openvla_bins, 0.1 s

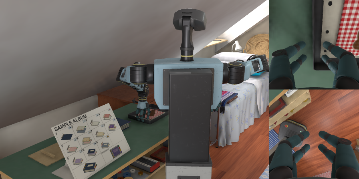R 510 125 1976, 3 96 29, 93 -13 33, 20, tips 19 -18 131, 19 18 131, -19 18 131, -19 -18 131. L 60 204 2134, 3 96 29, 64 -24 73, 38, tips 19 27 131, 19 -27 131, -19 -27 131, -19 27 131. Base. Camera 850, -3 -96 -29

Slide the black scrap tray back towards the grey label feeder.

128 128 128 128 128 128 46 128 128 128 128 128 128 128 128 128 128 128 128 128 128 128 128 128 128 87 128 128 128 128 128 128 128 128 128 128 128 128 128 128 128
